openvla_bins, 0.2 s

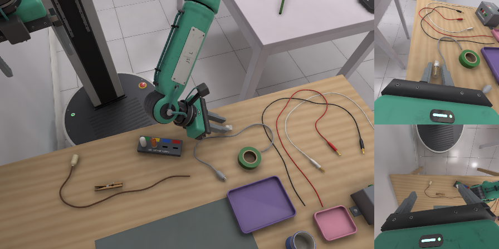R -295 -131 514, -1 50 87, 87 -42 25, 110. L 102 1 758, 80 22 56, 12 86 -50, 24. Camera 684, 1 -50 -87

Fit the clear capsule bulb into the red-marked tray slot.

128 128 128 128 128 128 255 127 131 133 128 128 128 55
